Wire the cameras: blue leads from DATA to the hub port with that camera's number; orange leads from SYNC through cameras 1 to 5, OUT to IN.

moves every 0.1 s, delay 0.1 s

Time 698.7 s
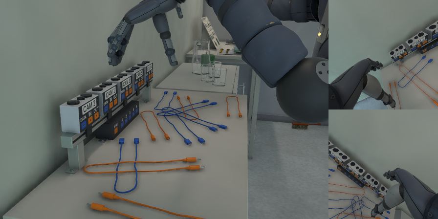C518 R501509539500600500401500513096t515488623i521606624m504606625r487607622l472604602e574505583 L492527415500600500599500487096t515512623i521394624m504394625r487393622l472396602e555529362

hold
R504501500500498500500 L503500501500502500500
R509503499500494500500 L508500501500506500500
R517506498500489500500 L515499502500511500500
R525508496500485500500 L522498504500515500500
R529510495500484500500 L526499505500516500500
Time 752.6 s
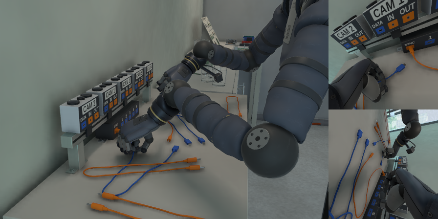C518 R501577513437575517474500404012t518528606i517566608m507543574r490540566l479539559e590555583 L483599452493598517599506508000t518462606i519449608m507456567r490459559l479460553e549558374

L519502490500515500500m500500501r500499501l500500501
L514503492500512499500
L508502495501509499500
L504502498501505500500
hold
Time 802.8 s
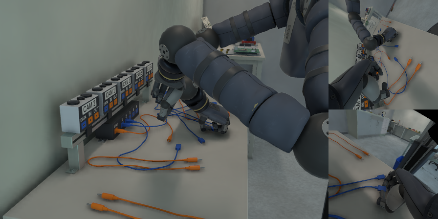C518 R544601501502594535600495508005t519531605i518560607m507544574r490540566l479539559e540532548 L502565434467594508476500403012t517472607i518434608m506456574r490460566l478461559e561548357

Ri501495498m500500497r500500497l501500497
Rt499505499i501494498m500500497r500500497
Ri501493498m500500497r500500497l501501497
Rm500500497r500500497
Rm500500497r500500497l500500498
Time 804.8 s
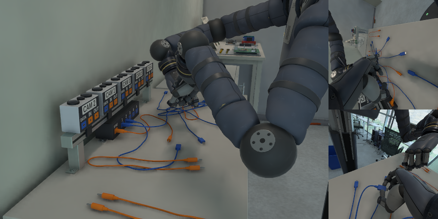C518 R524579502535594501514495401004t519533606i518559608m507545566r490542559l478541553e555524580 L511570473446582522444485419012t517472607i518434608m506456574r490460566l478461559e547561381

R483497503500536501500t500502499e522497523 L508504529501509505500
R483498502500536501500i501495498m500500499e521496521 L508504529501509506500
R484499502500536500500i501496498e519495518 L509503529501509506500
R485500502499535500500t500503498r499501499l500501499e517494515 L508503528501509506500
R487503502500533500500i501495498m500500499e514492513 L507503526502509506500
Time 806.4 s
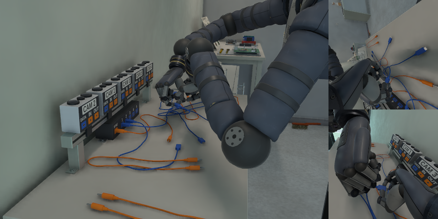C518 R512580503520594471425495434004t519533606i518560608m507545565r490542558l479541553e568519594 L517573497440570539429476434012t517472607i518434608m506456574r490460566l478461559e544566396

L498514505503495502500
L498513506503494502500
L498511505503495502500t500498499i500502499
L499508503502497502500t500496498i500504498m500500498r500500498l500500499
L500505502501498502500t500499499i500501499m499500500r499500500l501500500e509504502
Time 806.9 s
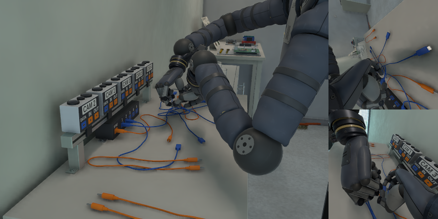C518 R512580503520594471425495433004t519533606i518560608m507545565r490542558l479541553e568519594 L515580499434566537436477427011t517471606i518435608m506456574r490460566l478461559e550570396

L500502501t500497499i500503499m500500499r500500499l501500499
Lt501495499i501505499m500500497r500500497l501500497
Lt500500501i500500501m500500501r500500501l500500501
Lr500500502
Lt500502501i500499501
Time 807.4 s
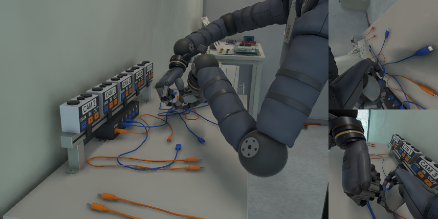C518 R512580503520594471425495433004t519533606i518560608m507545565r490542558l479541553e568519594 L515580500433565536437476426005t517468605i518438607m506457573r490460565l479461558e552570397

L500500500t500498499i500504499m500500499r500500499l500500499
Lt501500500i500501500m500499500r501500500l501500500
Lt500497499i500502499m500500499r500500499l500500499
Lt500498501i500501501m500500501r500500501l500500501
Lt500499500i500502500r499500500
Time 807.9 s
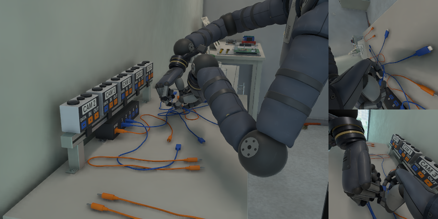C518 R512580503520594471425495433004t519533606i518560608m507545565r490542558l479541553e568519594 L515580500433565536437476426003t518466606i518440608m506457573r490460566l479461559e552570397

Lt500497499i500504499m500500498r500499498l500500498
Lt500501500i500501499m500500501r500499500l501500500
L499500501t500500501i500499500r500500501
L498500502t500501501l500500501
L498499502t500496501i500504501
hold
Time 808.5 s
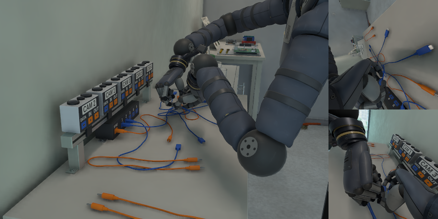C518 R512580503520594471425495433004t519533606i518560608m507545565r490542558l479541553e568519594 L514580500433565536437476426001t518465606i518441608m506457574r490460566l479461559e551570397

L500500500t500496500i501505500
Lt500502500i501505500
Lt500501499i501503499m500499499
Lt500497498i500504497m500500497r500500497l501500498
Lm500500497
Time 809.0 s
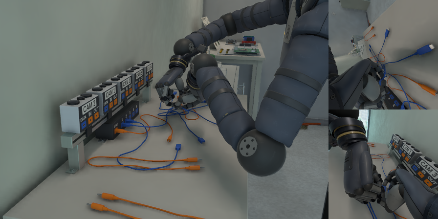C518 R512580503520594471425495434004t519533606i518560608m507545565r490542558l479541553e568519594 L514580500433565536437476426000t518464606i519446608m506456573r490460565l479461559e551570397

Lt500497499i500502499m500500497r500500497l501500497
Lm500500497r500500497
Lm500500497l500500498
Lm500500497r500499498l500499498
Ri500499500 Li500503498r500499498
Rt499500500i500499500 Lt500497499
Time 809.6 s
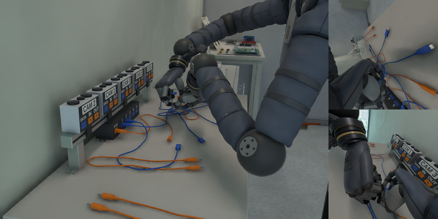C518 R512580503520594471425495433004t519533606i518560608m507545565r490542558l479541553e568519594 L514580500433565536437476426000t518463606i519445608m506456568r490459561l479460555e551570397

Rt500498500i500501500
Rt500497500i500503499
Rt501495501i500504499
Rt499493502i499507500m500499502r500500502l500500502 Li501504498m500499499r500499499l500500499
Rt499495500m500499505l500498503
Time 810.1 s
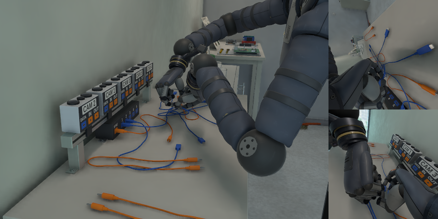C518 R512580503520594471425495433010t519529606i518564607m507545565r490542558l479541553e568519594 L514580500433565536437476426000t517463606i519445608m506456567r490459560l479460554e551570397

Rt498498499m500500506l501498503
Rm500500506r500500502l501499503
hold
Rm500500502r500500502l500500502
Rm500500501r500500502l500500502
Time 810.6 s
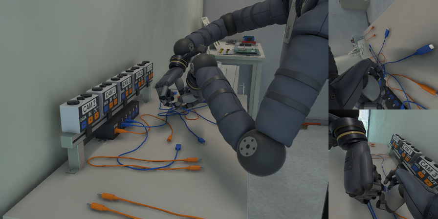C518 R512580503520594471425495433016t517525606i517568608m507544573r490542562l479539558e568519594 L514580500433565536437476426000t517463606i519446608m506455566r490458559l478460553e551570397

R500496505500499501500
R500489513501497501500r500500502
R503483527501495501500
R506482541502493501500r500499501
R509485551502492501500r500499501 L500501500500497499500
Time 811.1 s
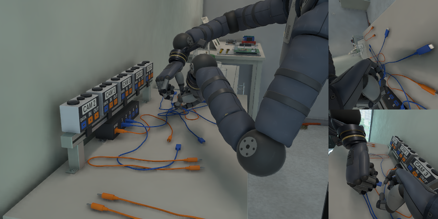C518 R513575514520595475430495429016t517525606i517568608m507544574r490541565l479539559e575516599 L514580500433565536437476426000t517463606i519446608m506455566r490458559l478460553e551570397

R511488555502491501500 L498504501499491498500
R512491556502491501500e532490515 L491507505498486497500
R511492556502492502500e529490512 L480511512497481497500
R511493556503492502500e527491510 L471515517497479496500
R512495556503491502500e524493508 L467517519497480496500e491500534
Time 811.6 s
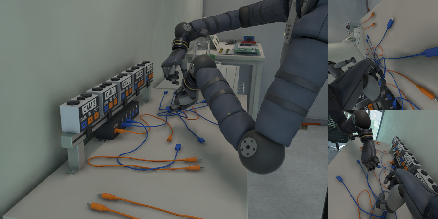C518 R519569544520596481442496419016t517525606i517568608m507544574r490541566l479539559e591511606 L506585504430569515458477412000t517463606i519446608m506455566r490458559l478460553e554574409

R512495556502491502500e521493506 L466518518497483497500t501496498m500500499r500500499l500499499e478492525
R513496555502491501500 L465518517498486497500i501505498m500500498e475488520
R513496555502491501500 L470516513500489498500t501495498m500500498r499499498l500499499e483491517
R513496555502491502500 L479512507500494499500m500500498l500499499
R513496554503491502500 L489508504500498500500i500505497r500499498
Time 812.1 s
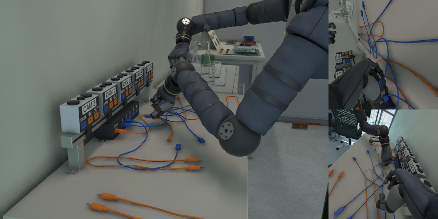C518 R525567574519597488456497410016t517525606i517568608m507544574r490541566l479539559e601508609 L490594511432573497478475406000t518463606i520446608m506455564r490457557l478458552e545570420

R513497551503491502500 L494504502500499500500
R510498543502492502500 L496502500
R507499530501493502500
R503499516501495501500
R501500506
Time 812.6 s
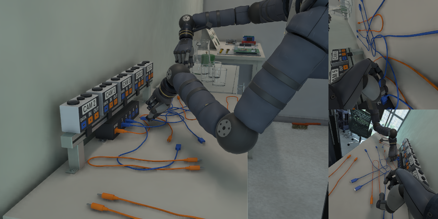C518 R530566594516598492468498405016t517525606i517568608m507544574r490541566l479539559e602508609 L488596511432573496479475405000t518463606i519446608m506455563r490457556l478458551e544569420

L501499500
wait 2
L500500500
L499500500
L494500501501500499500
L489500503502500497500
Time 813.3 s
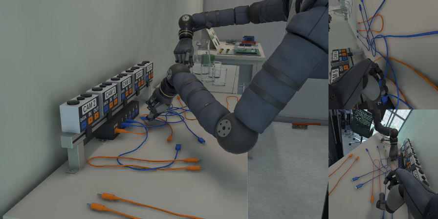C518 R530566594516598493469498405016t517525606i517568608m507544574r490541566l479539559e602508609 L488596511432573496479475405000t518463606i519446608m506455563r490457556l478458551e544569421

L487500503503500497500
L488499503504500497500
L490499502
L492499502501500498500
L495500501
